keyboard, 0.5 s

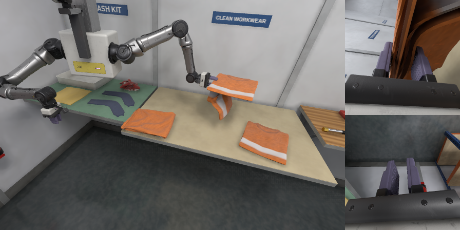R -667 631 810, 0 100 0, -11 0 -99, 18. L 319 452 1081, 89 -1 -45, 1 100 0, 34. Base. Camera 1555, 3 57 82, 100 -5 0

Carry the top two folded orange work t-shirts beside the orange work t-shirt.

L> a51 f17 w25 q2 x34
